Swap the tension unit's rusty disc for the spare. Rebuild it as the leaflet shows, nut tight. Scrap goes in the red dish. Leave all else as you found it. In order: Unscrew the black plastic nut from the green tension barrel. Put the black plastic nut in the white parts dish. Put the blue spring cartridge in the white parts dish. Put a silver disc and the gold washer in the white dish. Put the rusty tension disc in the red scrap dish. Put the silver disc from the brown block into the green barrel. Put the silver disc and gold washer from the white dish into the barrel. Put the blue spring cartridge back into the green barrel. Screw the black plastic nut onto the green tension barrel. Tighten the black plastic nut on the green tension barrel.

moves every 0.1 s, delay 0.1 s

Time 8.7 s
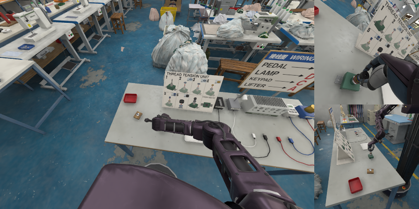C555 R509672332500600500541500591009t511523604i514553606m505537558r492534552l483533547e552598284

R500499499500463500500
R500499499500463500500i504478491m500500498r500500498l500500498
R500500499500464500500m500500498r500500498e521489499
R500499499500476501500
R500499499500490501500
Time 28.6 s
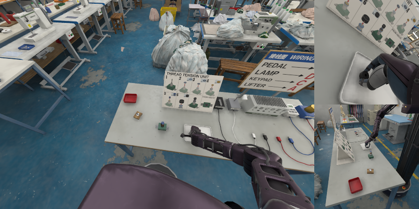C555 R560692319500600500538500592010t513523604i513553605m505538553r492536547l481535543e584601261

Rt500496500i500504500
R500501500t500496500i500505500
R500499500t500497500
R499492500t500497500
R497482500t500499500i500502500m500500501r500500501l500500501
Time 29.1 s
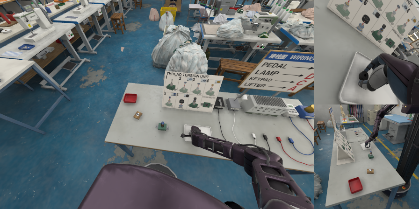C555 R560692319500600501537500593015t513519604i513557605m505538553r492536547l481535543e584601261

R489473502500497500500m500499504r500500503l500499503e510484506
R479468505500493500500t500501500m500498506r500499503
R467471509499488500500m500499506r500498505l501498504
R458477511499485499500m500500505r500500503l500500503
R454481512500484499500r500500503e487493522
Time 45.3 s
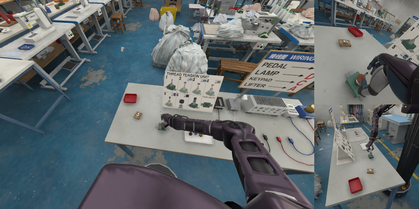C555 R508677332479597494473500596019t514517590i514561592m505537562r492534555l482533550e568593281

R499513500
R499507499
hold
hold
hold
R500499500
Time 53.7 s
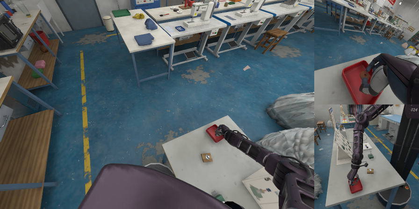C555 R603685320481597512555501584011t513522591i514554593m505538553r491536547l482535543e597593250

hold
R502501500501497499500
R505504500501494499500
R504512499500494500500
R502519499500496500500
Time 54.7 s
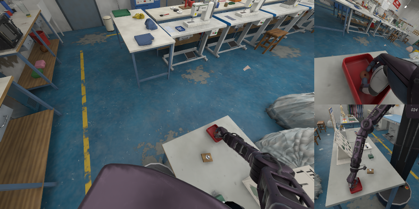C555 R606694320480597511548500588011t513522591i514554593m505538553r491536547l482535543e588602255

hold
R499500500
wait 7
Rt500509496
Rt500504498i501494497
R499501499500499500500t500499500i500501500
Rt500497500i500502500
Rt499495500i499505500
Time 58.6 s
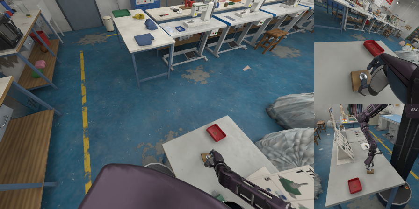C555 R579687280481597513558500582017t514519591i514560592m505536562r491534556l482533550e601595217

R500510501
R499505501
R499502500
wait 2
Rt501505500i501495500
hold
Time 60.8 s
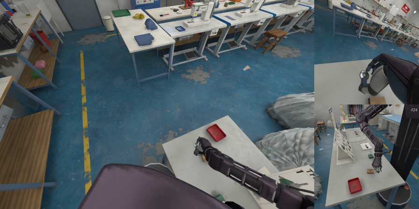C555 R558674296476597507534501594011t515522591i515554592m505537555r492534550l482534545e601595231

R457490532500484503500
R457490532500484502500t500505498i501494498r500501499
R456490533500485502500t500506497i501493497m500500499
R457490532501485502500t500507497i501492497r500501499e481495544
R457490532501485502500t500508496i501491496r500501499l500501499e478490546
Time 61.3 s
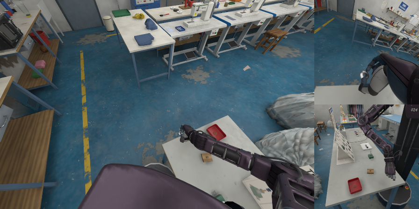C555 R534669313470595500506502600011t515522591i515554592m505538553r492535548l482535544e593597252

R458490531500485502500t500509495i501490495
R461491528500486502500t501510496i502489495
R465492525500487502500
R472493520501490501500
R479494515501493501500
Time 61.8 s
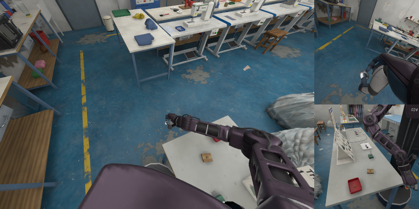C555 R515665327468594493481501598011t515522591i515554592m505537553r492536547l482536543e580591275

R489497507t500508496i501491496
Rt499505497i500494497r500501499
R499499499t499504498i500495498
hold
Rr500500501
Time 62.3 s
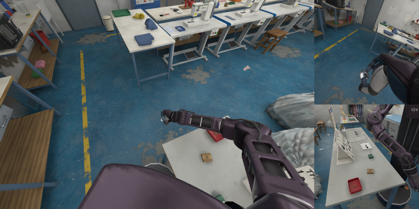C555 R507663333467594491472500596011t515522591i514554592m505537553r492537547l482536543e575588280

Rl500499501
R499501499
R499501499
hold
hold
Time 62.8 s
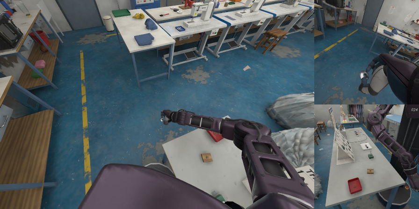C555 R507663332467594491472500596011t514522591i514554592m505537553r492536548l482535543e575588280

B499500498
B498498491
B495496482
B492495472
B490493462
R499499498 B487491453
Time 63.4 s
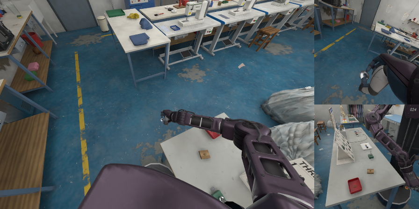C555 R507664332467594490472500596011t514522591i514554592m505537553r492536548l482535543e575588279

B485490446
B483489440
B481488434
B480487428
B479486425
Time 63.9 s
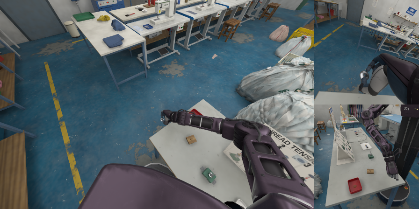C555 R507664332467594491472500596011t514522591i514554592m505537553r492536548l482535543e575588279

B478486421
B477486420
B478486421
B478486421
B479487424
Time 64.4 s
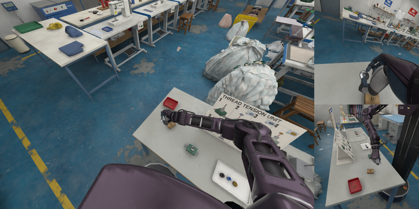C555 R507663332467594491472500596011t514522591i514554592m505537553r492536548l482535543e575589280

B479487427
B481487432
B482488437
B484490443
B487491451
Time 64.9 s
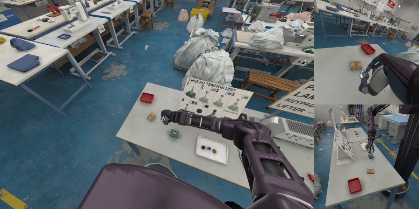C555 R507663333467594491472500596011t514522591i514554592m505537553r492536548l482535543e575589280

B489493459
B491494468
B494496478
B497497488
hold
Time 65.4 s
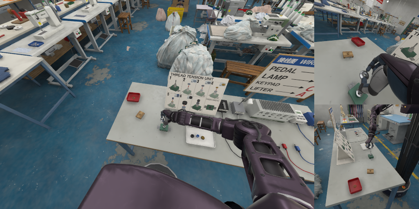C555 R507663333467594491472500596011t514522591i514554592m505537553r492536548l482535543e575589281

hold
hold
hold
hold
R504507498500502500500
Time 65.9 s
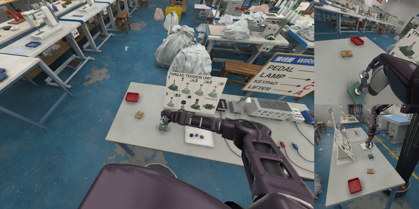C555 R507663332467594491472500596011t514522591i514554592m505537553r492536548l482535543e575589280

R508514497500503500500
R506515497500503500500
R502514499
R499509499
hold
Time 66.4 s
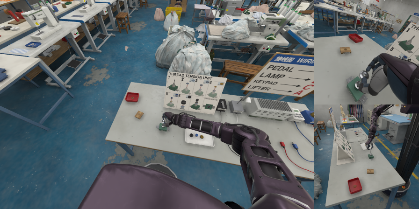C555 R510670332466594492476500597011t514522591i514554592m505537553r492536548l482535543e575593277

hold
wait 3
R500500499
R501500499
R501501499
R500501499
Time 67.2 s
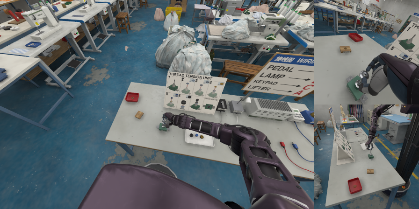C555 R510670331466594492476500597011t514522591i514554592m505537553r492536548l482535543e575594277

R499502499
R499502500
R498502500
R499503499
R499503499
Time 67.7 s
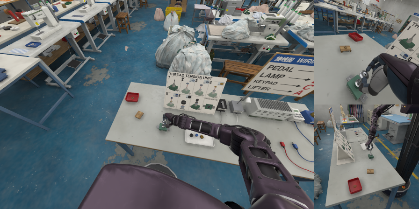C555 R511672331466594492476500597011t514522591i514554592m505537553r492536548l482535543e574594276

R499503500
R499504500
R500505500
R500504500
R500504500t499505497
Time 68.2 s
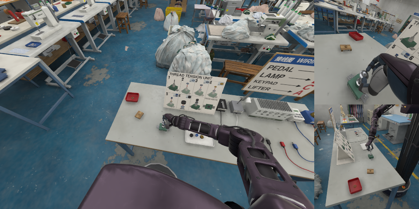C555 R510674331466594492476500597011t515522591i514554592m505537553r492536548l482535543e573596276

R500503500t499506497i501493497
R500503500t499507496i502492496r500500499
R500503500l500501499
R500503500t499508496i502491496
R499504500t499509496i501490495
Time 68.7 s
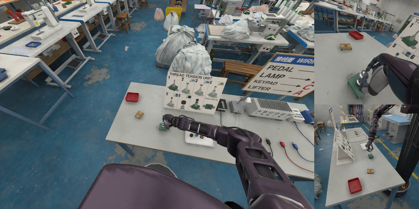C555 R511675331466594492476500597011t515522591i515554592m505537553r492536547l481535543e573597276

R499500500t499510495
Rt500510495
Ri502489494
R500499500
hold
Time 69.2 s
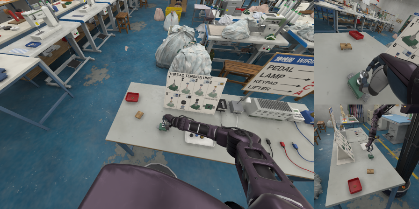C555 R510676331467594492476500597011t514522591i515554592m505537553r492536547l481536542e572597276

hold
hold
hold
hold
R499502500
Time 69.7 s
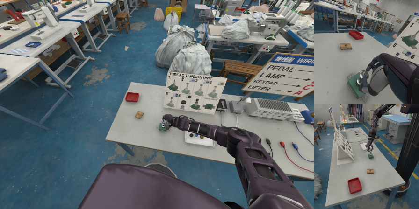C555 R511676331467594492476500597011t514522591i515554592m505537553r492536547l481536542e572597276

R499504500
R499505500t500509495i502490495
R500505500t500505497i501493497
R499506500t499504498i500495498
R499506500
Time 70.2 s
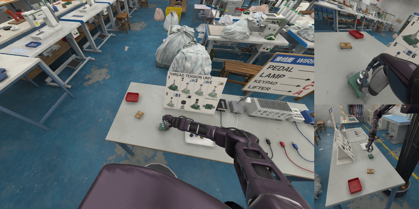C555 R510678331466594492476500597011t514522591i515554592m505537553r492536547l481536542e571598276

R499506500
R500505500l501499501
R500505500
R500505500i501494497m500500501
R500504500t500505497
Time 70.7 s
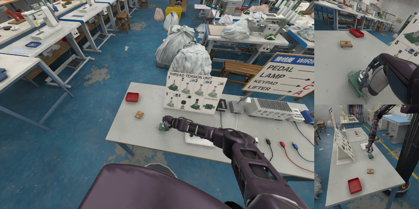C555 R510681331466594492476500597011t514522591i514554592m505537553r492536547l482535543e569599275

Rm500501500
R499500500t500506497i501493497m500500499l500501500
hold
hold
hold
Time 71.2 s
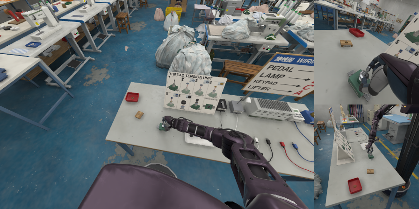C555 R510681331467594492476500597011t514522591i514554592m505538553r492536547l482535543e569600275

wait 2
Rt500503498i501496498
Rt500501500i500499500
R500500500500499500500t500498500i500502500
Rt499496500i499504500
R499499500500499500500t499494500i499507500m500500502r500500501l500500501
R498497500t499497500m500500505r500498503l500499503
R498487500r500498506l501498505
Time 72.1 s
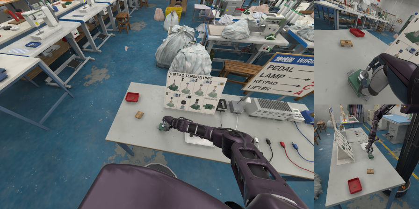C555 R511681331467594491475500597017t514518591i514558592m505537553r492536547l482535543e569599276

R499476500500501499500t500501499m500500505r500499503l500499503
R499468499m500500505r500500502
R502466498500502500500m500499504r500500502l500500501
R514474495500506500500m500499503
R527485492500510499500
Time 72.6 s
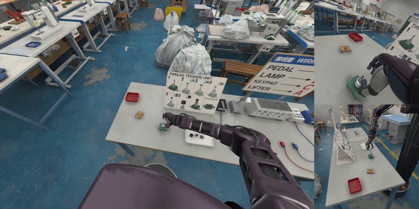C555 R511668331467594492477500597019t513518590i514561592m505537561r492535552l482534547e576594275

R538499488499514498500r500500502l500500501e525503474
R545510486499516497500e522507470
R547516485499517497500e518510467
R547517486500517497500r500499501l501499501e515510467
R547517486500518497500e513509468
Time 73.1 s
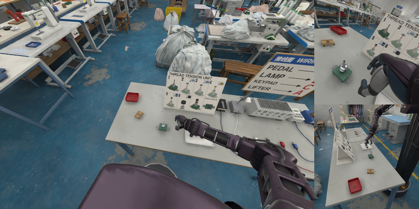C555 R532669325470595499502501600018t513518590i514561592m505536562r492534555l482534549e589596261

R546517486500518497500e510508471
R547517486500517497500
R547517486499517497500
R546517486499518498500
R545518487500517497500
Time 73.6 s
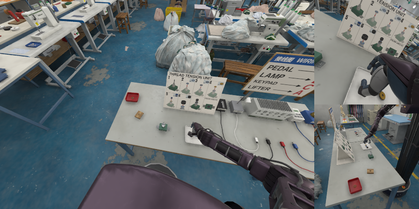C555 R558678318475597508534501594018t513518590i514561592m505536562r492534556l483533550e594600246

R540518488500515497500e500505487
R533518490500513498500e498505492
R520518494500508498500
R508517498
R501510499
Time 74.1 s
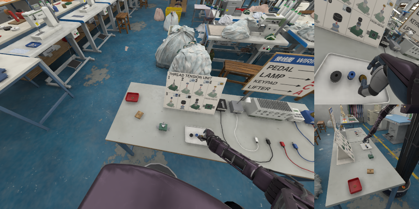C555 R578688313481597513557500582018t513518590i514561592m505536562r492534556l483533550e593603240

hold
hold
hold
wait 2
R499499501
hold
